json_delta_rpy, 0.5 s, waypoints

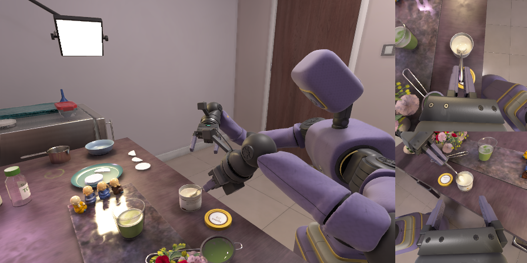R 484 -29 127, 15 86 -50, 98 -17 -1, 67. L 456 143 101, 51 -44 -74, -72 -69 -9, 9. Camera 442 595 395, 9 -94 -32, -100 -9 -2

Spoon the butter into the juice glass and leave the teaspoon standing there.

{"right": {"position": {"x": -0.1, "y": -0.1, "z": 0.1}}, "left": {"position": {"x": -10.9, "y": 9.3, "z": 34.8}, "rotation": {"roll": -0.7, "pitch": -1.3, "yaw": 0.0}, "grip": 0.00}}
